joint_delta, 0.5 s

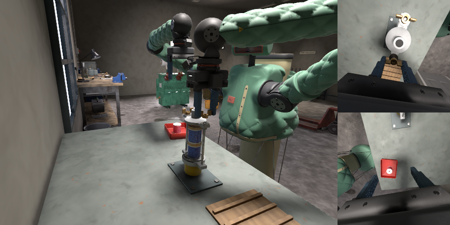R joints 122 22 -91 103 -59 93 -10, 618 80 323, 0 0 -100, 100 3 0, 90. L joints -31 130 38 106 122 -81 -56, 711 376 244, 0 0 -100, -100 5 0, 43. Torso joints 465. Camera 1056 787 391, -46 -85 -27, -88 47 1

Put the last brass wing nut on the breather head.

L466477540506471485222492
